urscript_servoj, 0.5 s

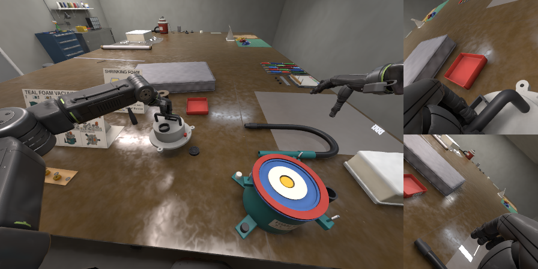R joints 139 75 -120 106 89 -54 21, 546 -346 353, 25 6 -97, 95 20 26, 81, tips 13 -10 103, 18 89 104, 3 90 105, -11 90 102, -24 88 86. L joints 96 46 -95 86 77 -56 30, 640 205 201, 1 0 -100, -96 28 -1, 2, tips 15 -31 104, 18 -46 106, 4 -45 106, -10 -48 101, -23 -44 91. Torso joints 754. Base. Head 5 43. Camera 138 6 569, 73 6 -68, 8 -100 0
servoj([2.4255, 1.3070, -2.0943, 1.8418, 1.5586, -0.9449, 0.3659]) # right
rq_move(0) # right
set_thumb([0.013, -0.010, 0.103]) # right
set_index([0.018, 0.089, 0.104]) # right
set_middle([0.003, 0.090, 0.105]) # right
set_ring([-0.011, 0.090, 0.102]) # right
set_little([-0.024, 0.088, 0.086]) # right
servoj([1.6811, 0.7988, -1.6569, 1.5052, 1.3379, -0.9811, 0.5150]) # left
rq_move(250) # left
set_thumb([0.015, -0.031, 0.104]) # left
set_index([0.018, -0.046, 0.106]) # left
set_middle([0.004, -0.045, 0.106]) # left
set_ring([-0.010, -0.048, 0.101]) # left
set_little([-0.023, -0.044, 0.091]) # left
set_torso([0.754])
set_base([0.000, 0.000, 0.0000])
set_head([0.0786, 0.7504])

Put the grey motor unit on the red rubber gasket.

servoj([2.4254, 1.3091, -2.0947, 1.8438, 1.5567, -0.9441, 0.3664]) # right
set_middle([0.003, 0.089, 0.105]) # right
servoj([1.7853, 0.7088, -1.5653, 1.7298, 1.4870, -1.0816, 0.4243]) # left
rq_move(255) # left
set_thumb([0.017, -0.065, 0.083]) # left
set_index([0.015, -0.023, 0.093]) # left
set_middle([0.004, -0.034, 0.099]) # left
set_ring([-0.010, -0.045, 0.100]) # left
set_little([-0.022, -0.043, 0.090]) # left
set_base([0.000, 0.000, 0.0002])
